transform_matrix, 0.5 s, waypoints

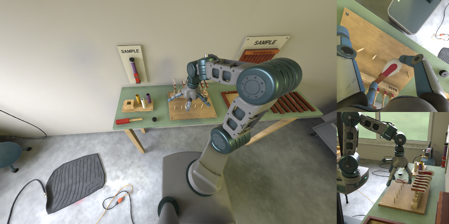R 466 30 74, 0 0 -100, 17 99 0, 160, tips 0 -126 136, 36 0 161, 0 124 138, -78 0 158. Base. Camera 12 163 646, 57 0 -82, -1 -100 0
matrix: -0.986 0.169 -0.002 0.466 0.169 0.986 0.003 0.030 0.003 0.002 -1.000 0.074; gripper: 0.160; thumb: 0.000 -0.126 0.136; index: 0.036 0.000 0.161; middle: 0.000 0.124 0.138; ring: -0.078 0.000 0.158
base: 0.000 0.000 0.000

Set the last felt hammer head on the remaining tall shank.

matrix: -0.633 0.774 -0.011 0.432 0.774 0.633 0.018 0.012 0.021 0.002 -1.000 0.070; index: 0.032 0.000 0.160; middle: 0.000 0.126 0.136; ring: -0.074 0.000 0.159
